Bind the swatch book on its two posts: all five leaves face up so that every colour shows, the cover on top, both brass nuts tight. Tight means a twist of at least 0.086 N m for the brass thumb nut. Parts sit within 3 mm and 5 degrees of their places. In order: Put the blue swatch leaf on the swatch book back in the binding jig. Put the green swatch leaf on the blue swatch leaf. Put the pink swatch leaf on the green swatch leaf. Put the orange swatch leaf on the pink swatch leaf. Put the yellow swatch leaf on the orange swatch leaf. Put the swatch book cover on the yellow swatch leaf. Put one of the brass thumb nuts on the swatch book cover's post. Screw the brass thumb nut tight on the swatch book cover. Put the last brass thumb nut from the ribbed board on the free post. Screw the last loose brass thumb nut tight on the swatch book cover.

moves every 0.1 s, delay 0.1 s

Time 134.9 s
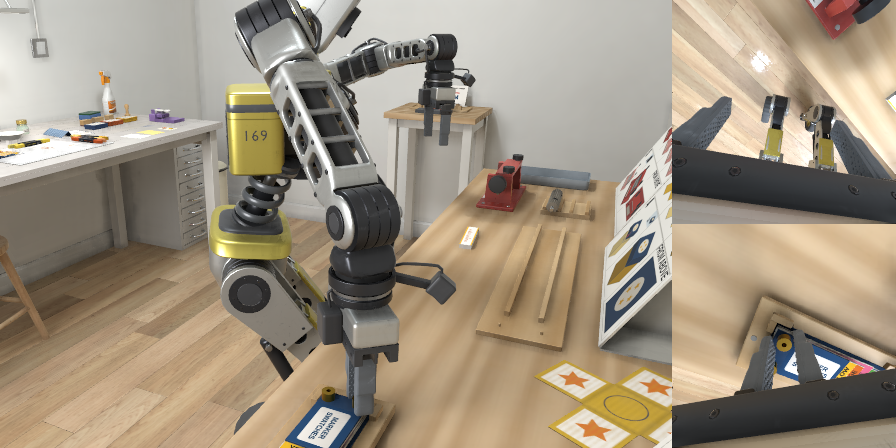C519 R506600392500600500543500410022e478504444 L561568613500600500516500401110e525524674

R500500500500446500500e485511499
R500500500499446500500
R500500500499445500500
R500500500500445500500e487512499
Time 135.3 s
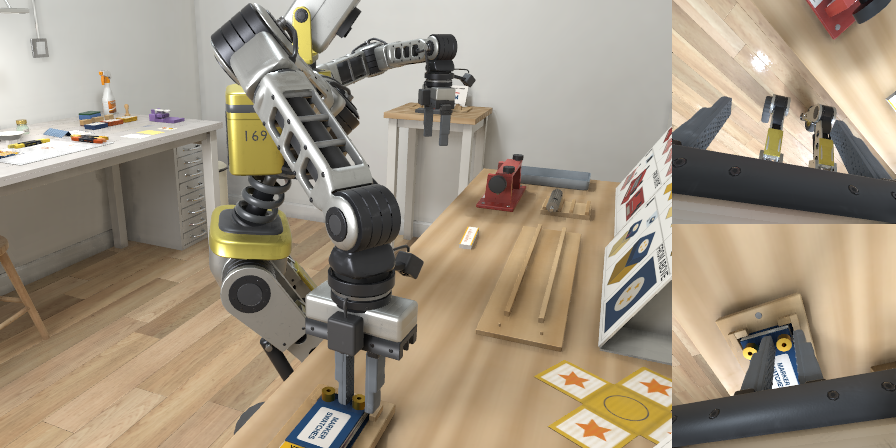C519 R506600392500600500596500471022e472508444 L561568613500600500516500401110e524524674

R500500500500446500500
R500500500500446500500
R500500500500445501500
R500500500500445500500e490512500
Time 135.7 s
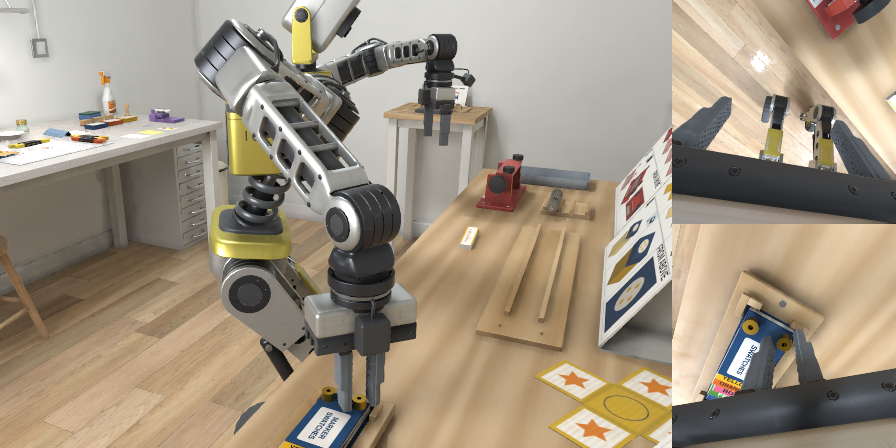C519 R506600392500600500586500551022e468513444 L561568613500600500516500401110e524524674

R500500500500446500500
R500500500500446500500
R500500500500446500500e492511500
R500500500500446500500
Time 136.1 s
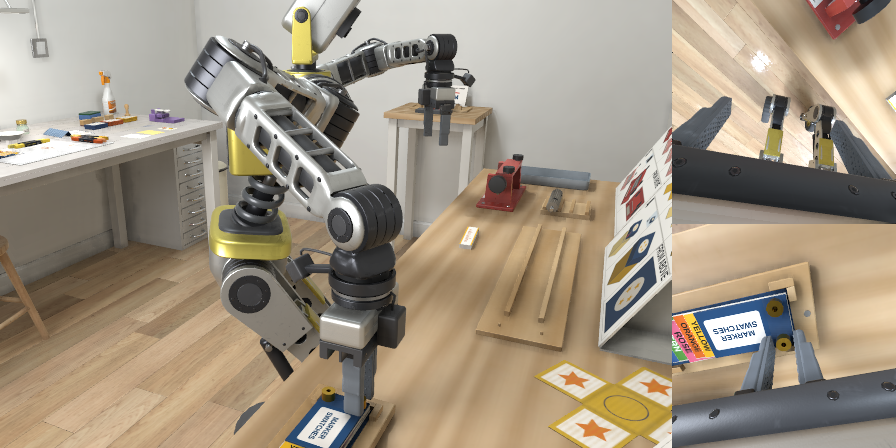C519 R506600392500600500521500598022e464518444 L561568613500600500516500401110e524524674

R500500500500445500500
R500500500500445500500
R500500500500446500500e494509501
R500500500500446500500
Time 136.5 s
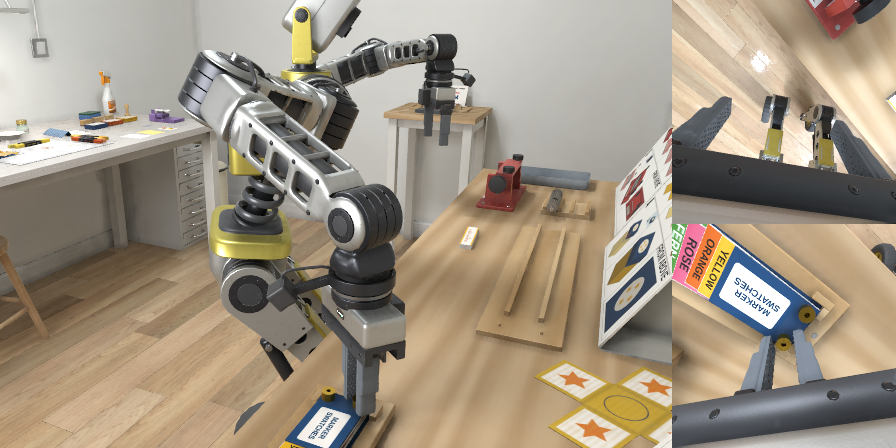C519 R506600392500600500442500582022e462521444 L561569613500600500516500401110e524524674

R501500500500445500500
R500500500500445500500e496509500
R500500500500446500500
R500500500500448500500
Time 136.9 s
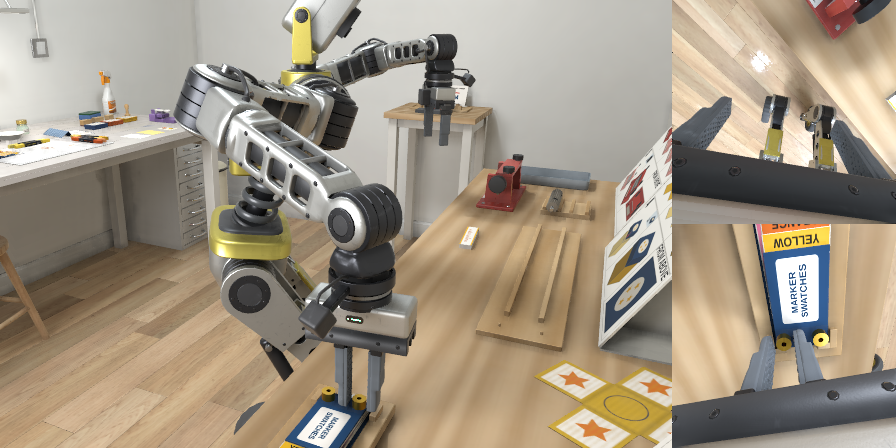C519 R506600392500600500401500513022e460525444 L561568613500600500516500401110e524524674

R500500500500459500500
R500500500500474500485
R500500500500487500500
hold
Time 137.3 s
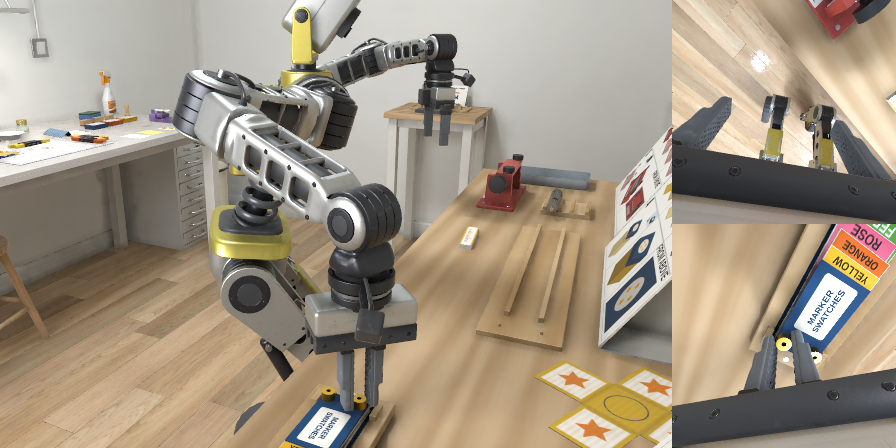C519 R506600392500600500405500469015e459526444 L561568613500600500516500401110e524524674

hold
R500500500500504500500
R500500500500524500500e500500500
R500500500500545500500
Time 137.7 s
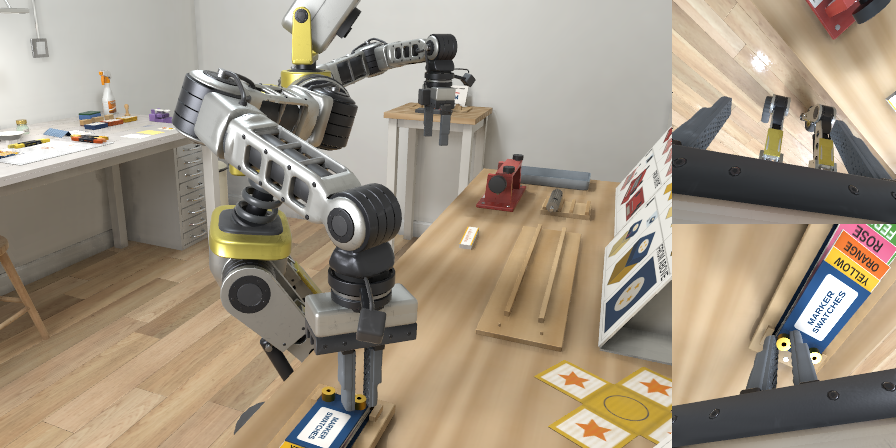C519 R506600392500600500401500484015e460526444 L561568613500600500516500401110e524524674

R500500500500554500500
R500500500500556500500e503495499
R500500500500556500500
R500500500500556500500
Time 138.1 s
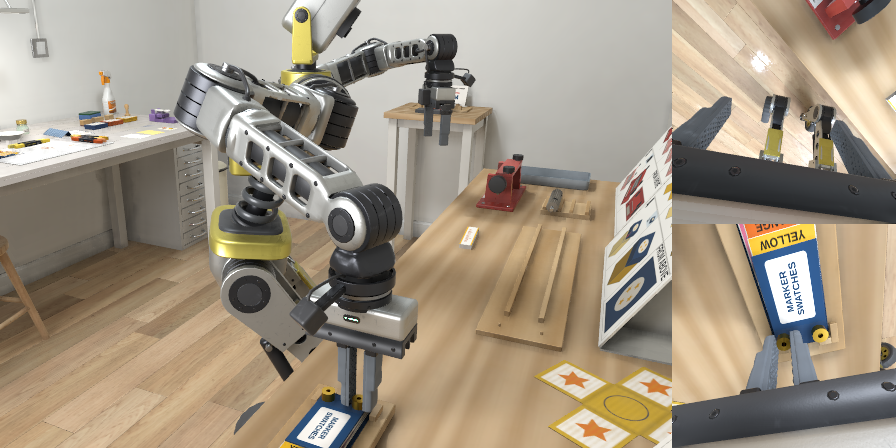C519 R506600392500600500422500562015e461523444 L561568613500600500516500401110e525524674

R500500500500556500500
R500500500500556500500
R500500500500556500500e504493500
R500500500500556500500
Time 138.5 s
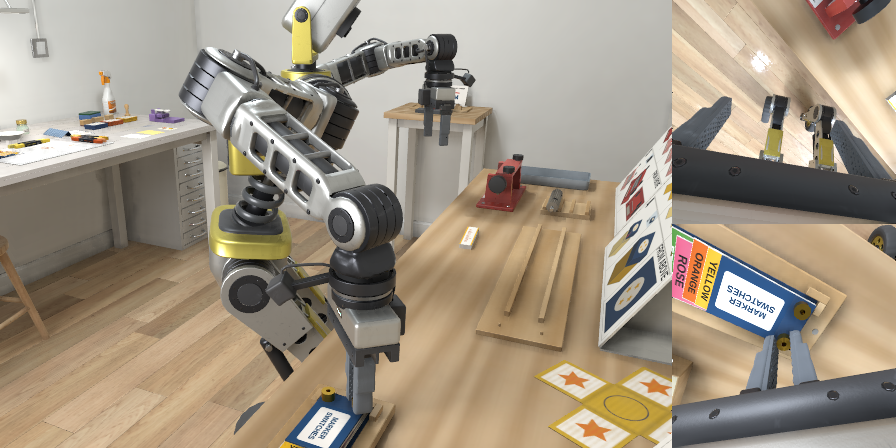C519 R506600392500600500495500600015e463519444 L561568613500600500516500401110e524524674

R500500500500557499500
R500500500500556500500
R500500500500556500500e507491500
R500500500500556500500
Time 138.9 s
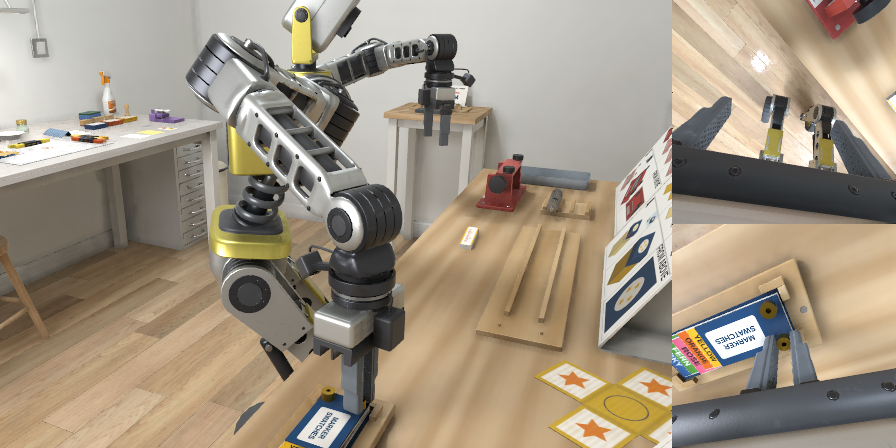C519 R506600392500600500572500569015e466515444 L561569613500600500516500401110e524524674

R500500500500556500500
R500500500500556500500
R500500500500556500500e510490500
R500500500500556500500
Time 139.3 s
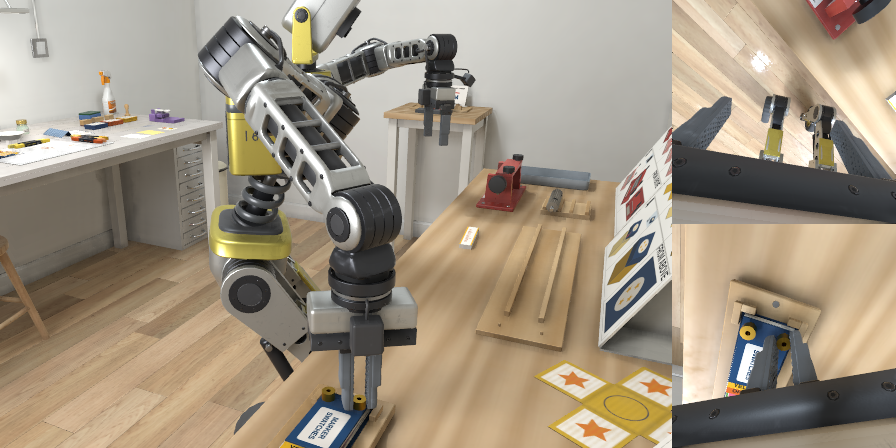C519 R506600392500600500600500491015e471510444 L561568613500600500516500401110e524524674

R500500500500556500500
R500500500500556500500
R500500500500556500500e513491501
R500500500500556500500
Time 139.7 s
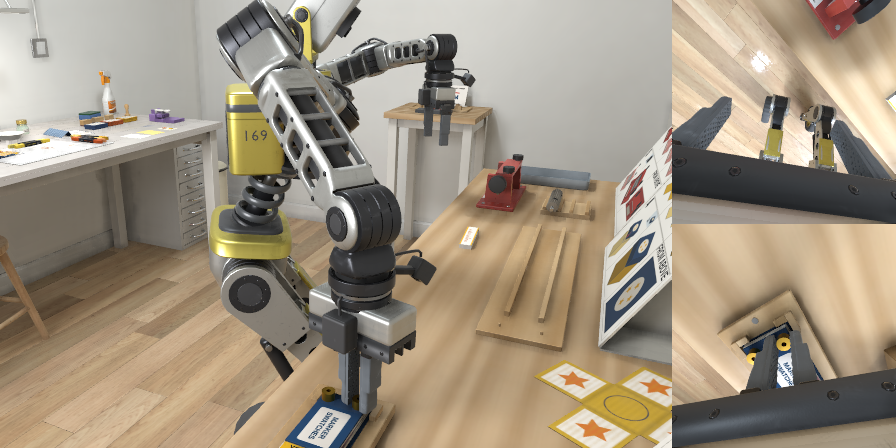C519 R506600392500600500559500419015e477505444 L561569613500600500516500401110e524524674

R500500500500556500500
R500500500500556500500
R500500500500556500500e516492501
R500500500500552500500
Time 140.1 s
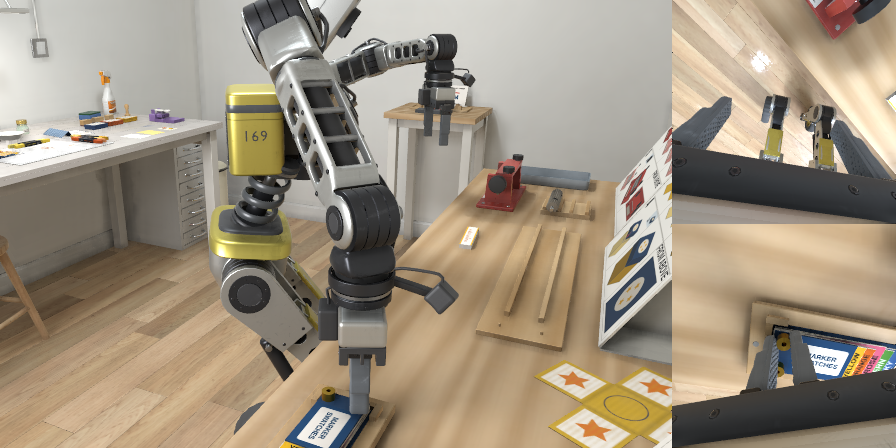C519 R506600392500600500478500402015e484501445 L561568613500600500516500401110e525524674

R500500500500532500500
R500500500500511500500
R500500500500502500500
hold
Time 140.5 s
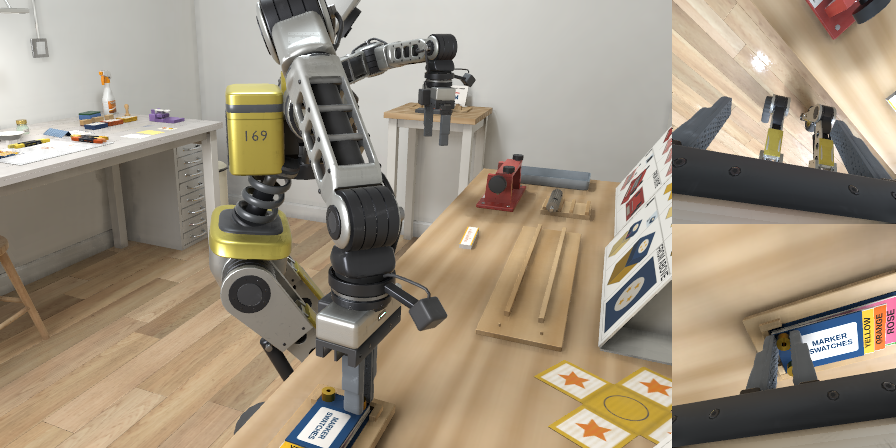C519 R506600392500600500451500413015e487500445 L561568613500600500516500401110e525524674

R500500500500500500515
R500500500500500500507
hold
hold
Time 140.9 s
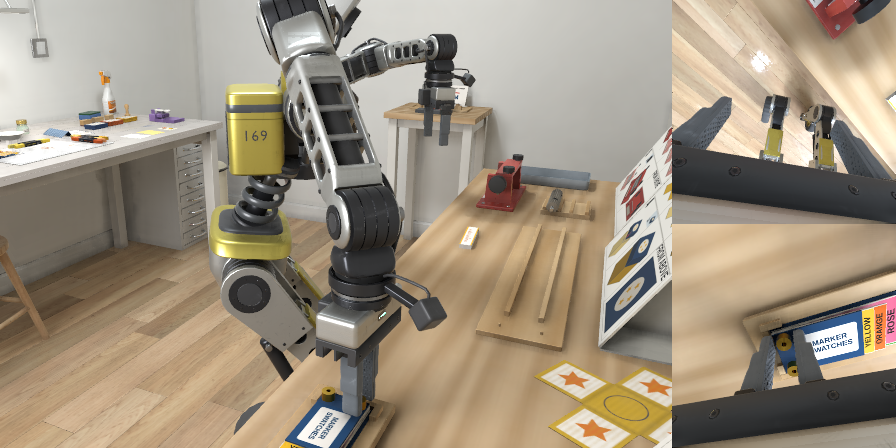C519 R506600392500600500450500413022e487500445 L561568613500600500516500401110e524524674

R500500500500496500500
R500500500500477500500
R500500500500456500500
R500500500500447500500e480509499
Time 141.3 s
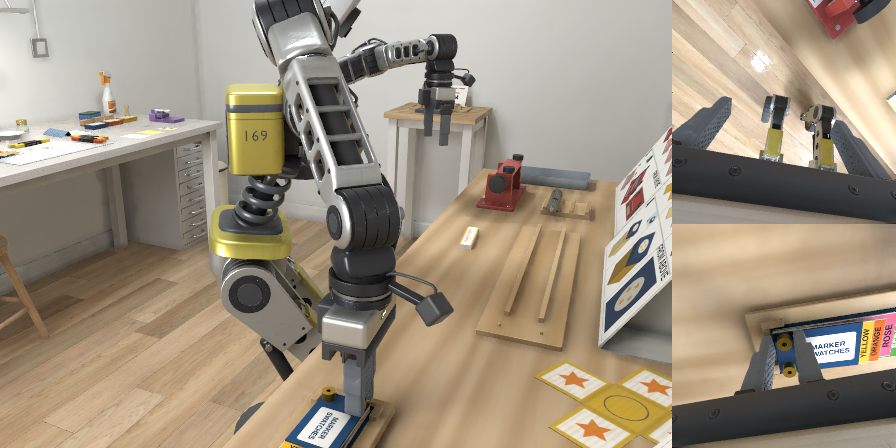C519 R506600392500600500483500401022e484501445 L561568613500600500516500401110e524524674

R500500500500446500500
R500500500500446500500
R500500500500445500500
R500500500500445500500
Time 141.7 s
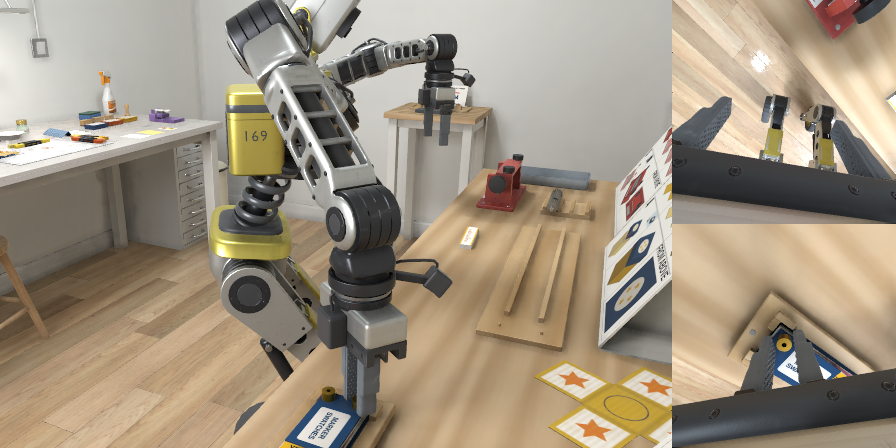C519 R507600392500600500561500421022e476505444 L561568613500600500516500401110e524524674

R500500500500446500500e484511500
R500500500500446500500
R500500500500446500500
R500500500499446500500
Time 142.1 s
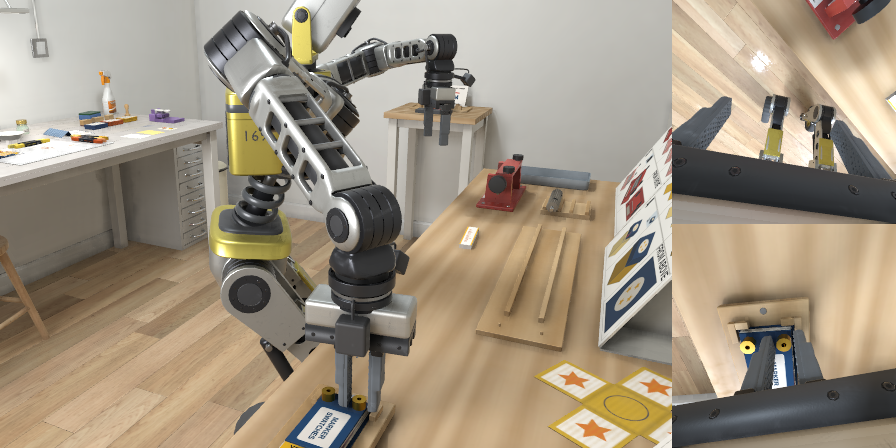C519 R506600392500600500600500491022e470510444 L561568613500600500516500401110e524524674

R500500500499445500500e488512500
R500500500500445500500
R500500500500446500500
R500500500500446500500
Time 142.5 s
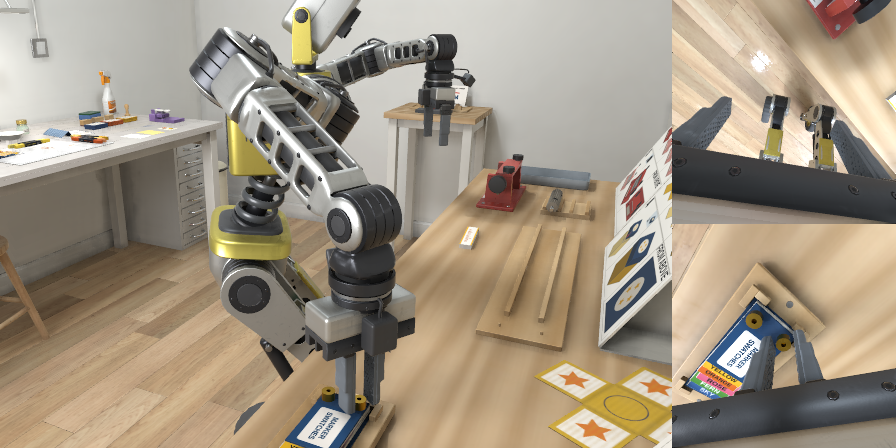C519 R506600392500600500574500568022e466515444 L561568613500600500516500401110e524524674

R500500500500445500500
R500500500500445500500e492511500
R500500500500446500500
R500500500500446500500
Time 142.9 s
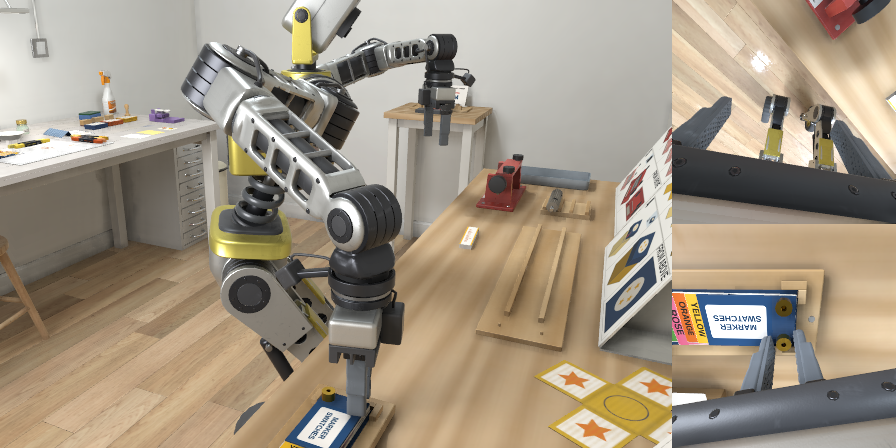C519 R506600392500600500500500600022e463519444 L561568613500600500516500401110e525524674

R500500500500446500500e494511500
R500500500500445500500
R500500500500445500500
R500500500500446500500
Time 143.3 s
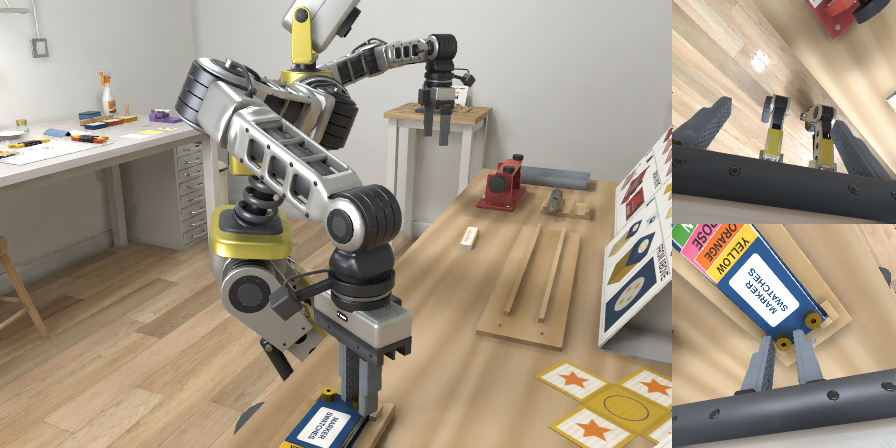C519 R506600392500600500426500567022e461523444 L561568613500600500516500401110e524524674

R501500500500446500500
R500500500500445500500e496510500
R500500500500448500500
R500500500500460500500
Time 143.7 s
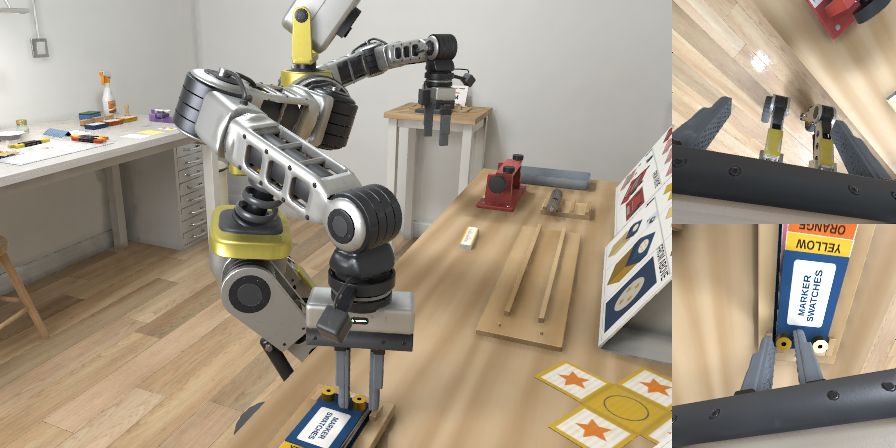C519 R506600392500600500400500493022e459526444 L561568613500600500516500401110e524524674

R500500500500473500485
R500500500500487500500
R500500500500496500500
hold
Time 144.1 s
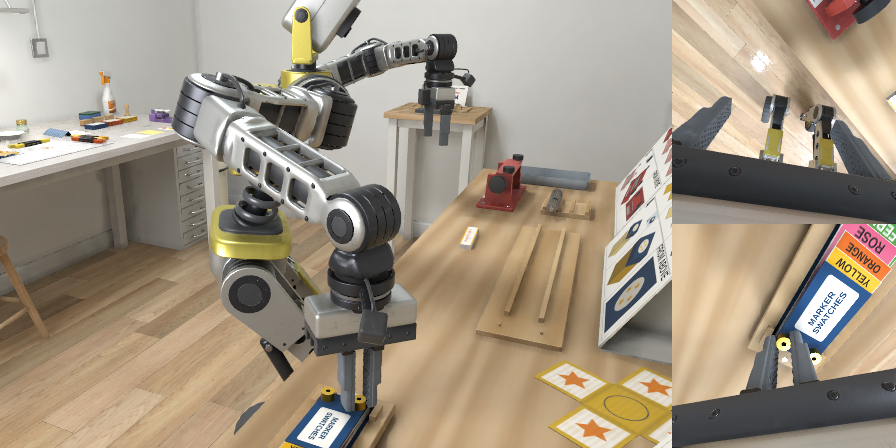C519 R506600392500600500405500468015e459527444 L561568613500600500516500401110e524524674

R500500500500504500500
R500500500500524500500
R500500500500545500500e501497500
R500500500500555500500
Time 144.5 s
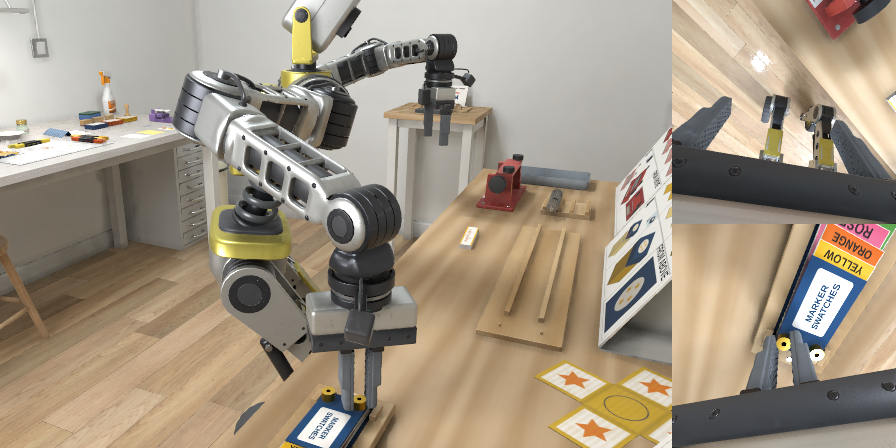C519 R506600392500600500400500502015e460526444 L561568613500600500516500401110e524524674

R500500500500557500500
R500500500500557500500
R500500500500556500500e503494500
R500500500500556500500
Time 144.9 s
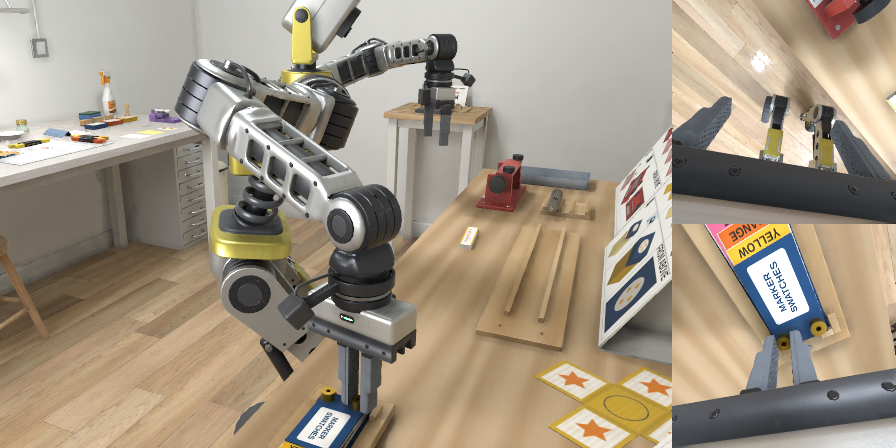C519 R506600392500600500437500577015e461522444 L561569613500600500516500401110e524524674

R500500500500557500500
R500500500500557500500
R500500500500556500500e505493499
R500500500500556500500
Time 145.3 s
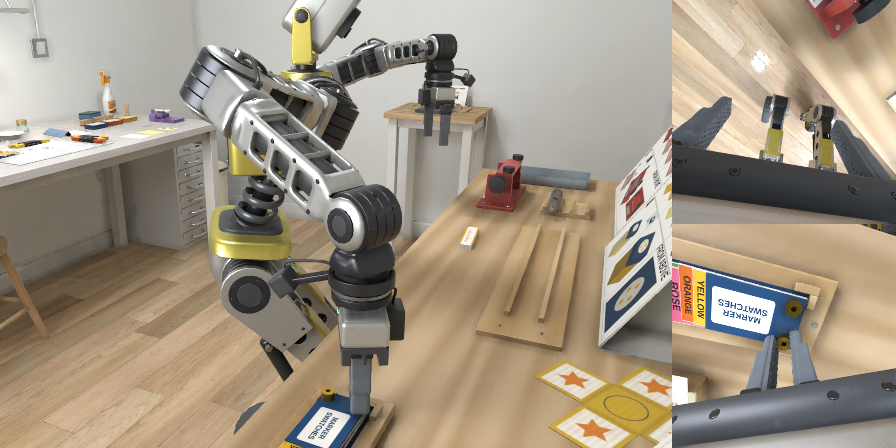C519 R506600392500600500517500599015e463518444 L561568613500600500516500401110e525524674

R500500500500557500500
R500500500500557500500
R500500500500556500500e507491500
R500500500500556500500
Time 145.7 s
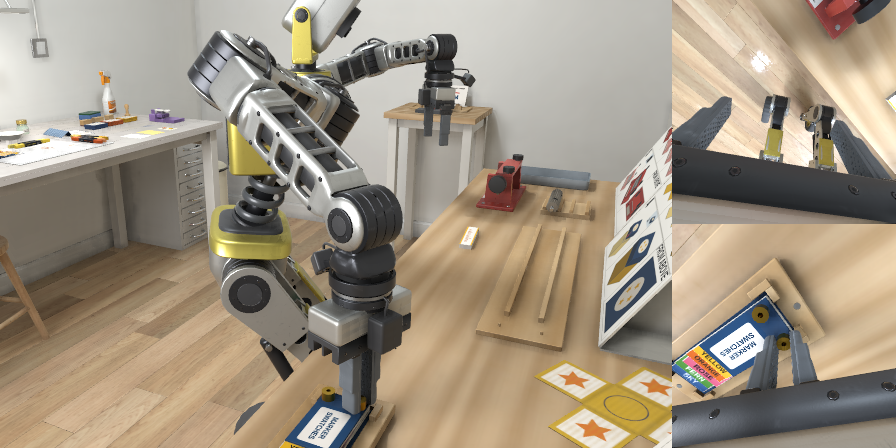C519 R506600392500600500586500552015e467514444 L561568613500600500516500401110e525524674

R500500500500557500500
R500500501500557500500
R500500501500556500500e510490501
R500500501500556500500
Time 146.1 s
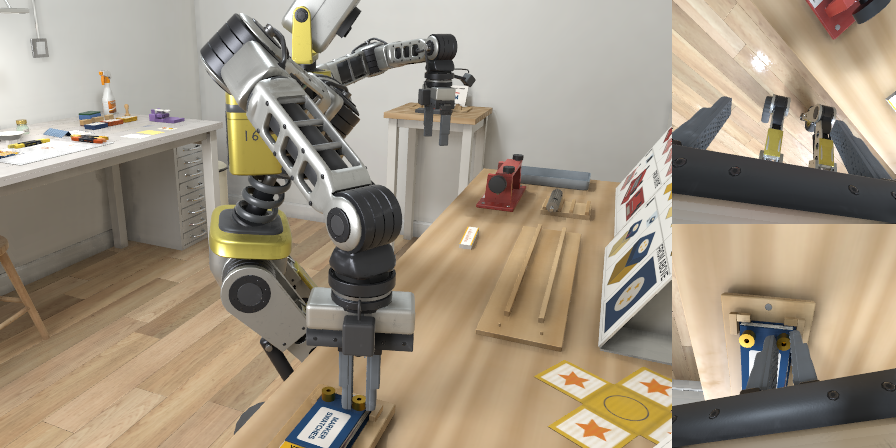C519 R506600392500600500595500469015e471509444 L561569613500600500516500401110e524524674

R500500500501557500500
R500500499500557500500
R500500499500552500500
R500500500500533500500e506496500
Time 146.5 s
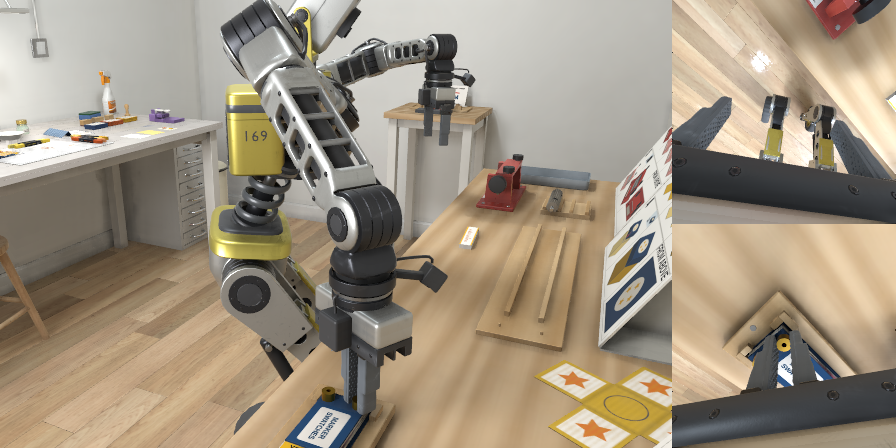C519 R507600392500600500541500409014e478504444 L561568613500600500516500401110e524524674

R500500500500512500500
hold
hold
R499500500500501500515
R499500500500500500514
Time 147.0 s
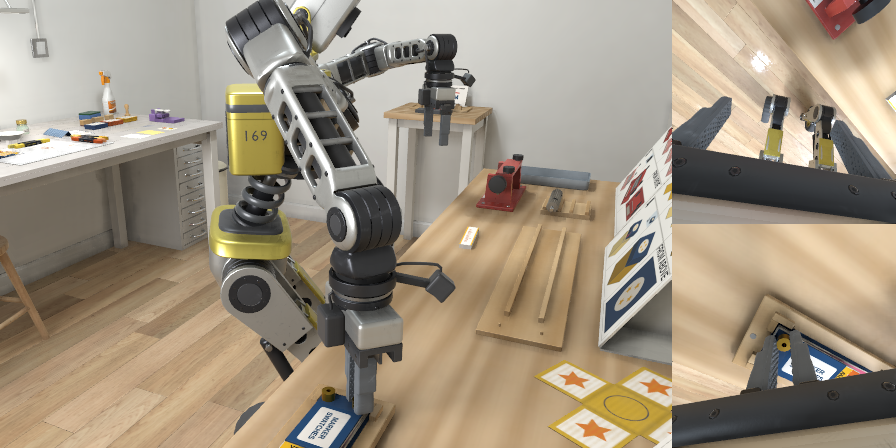C519 R507600392500600500532500405014e478504444 L561568613500600500516500401110e525524674

R500500500500500500500
hold
R500499500
R500492500
R500484500
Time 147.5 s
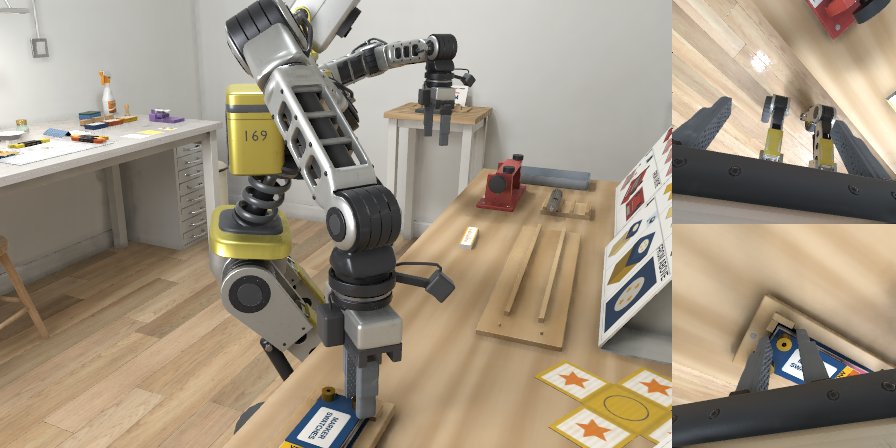C519 R506600392500600500531500405028e478503445 L561568613500600500516500401110e524524674

R499475498
R498470496
R495466489
R492467484
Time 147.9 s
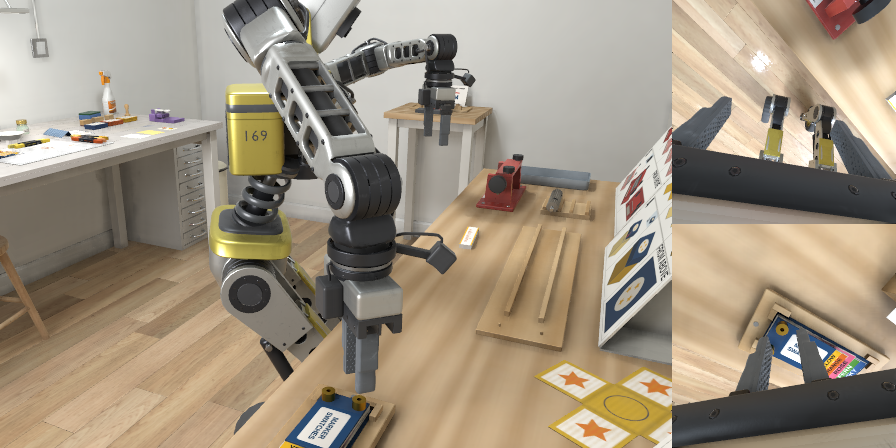C519 R506588391500600500531500405028e476499448 L561568613500600500516500401110e524524674

R491473482
R492480482
R494486485
R496491489
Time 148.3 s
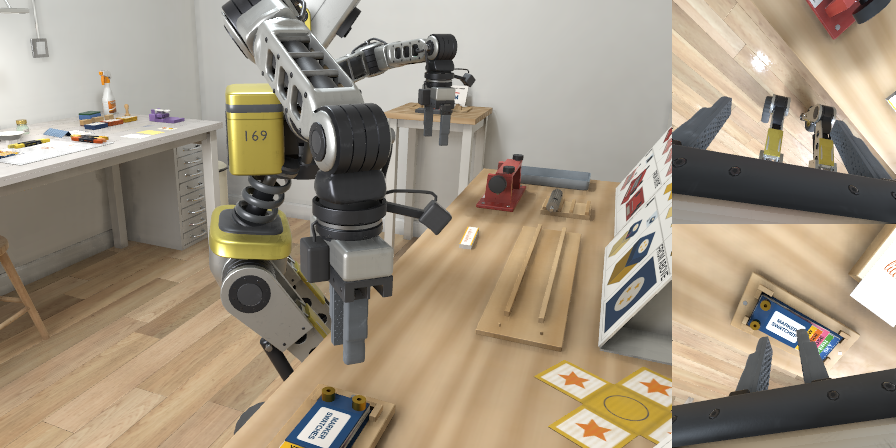C519 R502577383500600500531500405028e477500447 L561568613500600500516500401110e524524674

R498495494
hold
hold
hold
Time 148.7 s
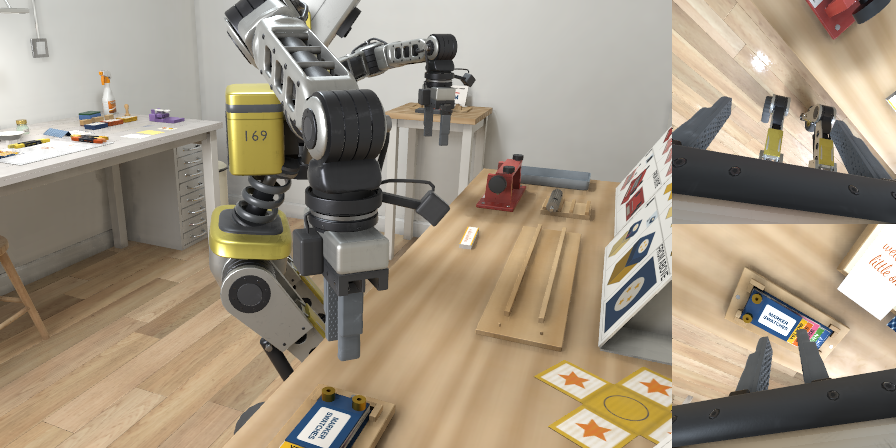C519 R501575381500600500531500405028e478501446 L561568613500600500516500401110e524524674

hold
hold
hold
hold
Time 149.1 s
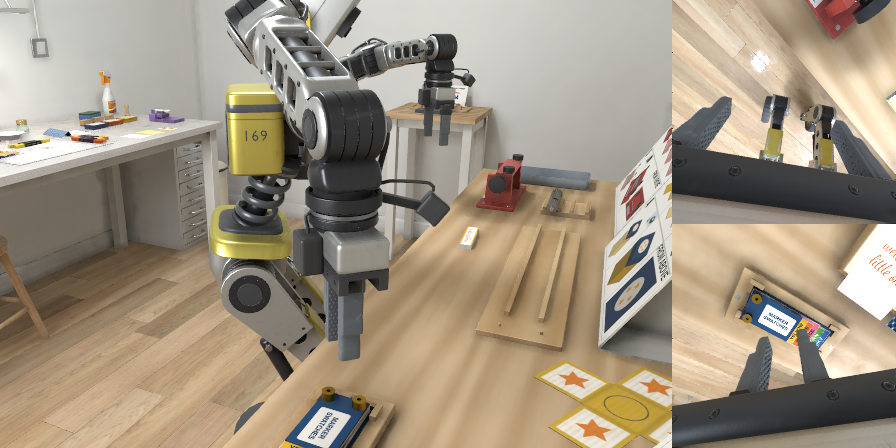C519 R501575381500600500531500405028e478501446 L561568613500600500516500401110e524524674

hold
hold
hold
hold
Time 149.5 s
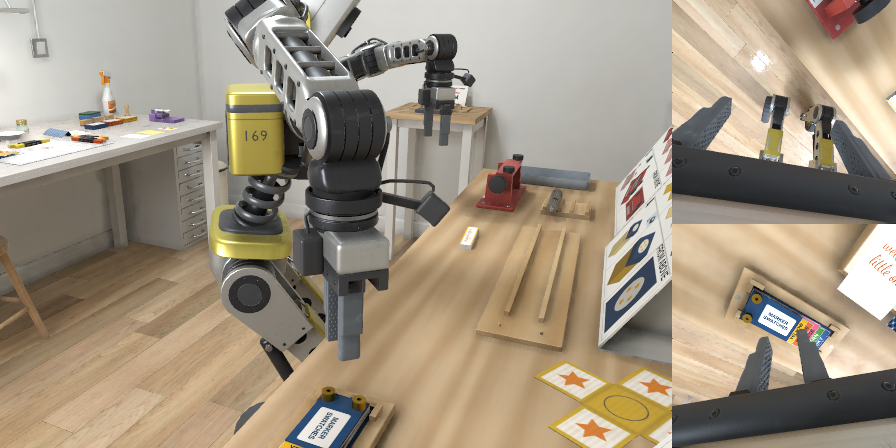C519 R501575381500600500531500405028e478501446 L561568613500600500516500401110e524524674

done
